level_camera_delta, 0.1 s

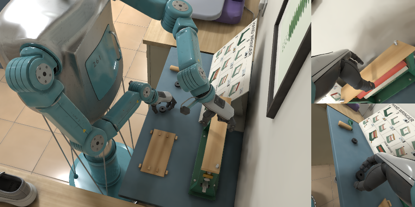R 32 1129 816, 0 100 0, 91 0 41, 43, tips 15 18 124, 24 76 125, 6 76 125. L 208 890 573, 2 100 -1, -97 2 26, 46, tips 15 -5 125, 15 -90 125, 6 -44 70. Base. Camera 1145, 0 80 60, 100 0 0

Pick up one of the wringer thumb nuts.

R500500500500500500499t500500500i500500500m500499500 L500491500500500500499t500501500i500501500m500500504
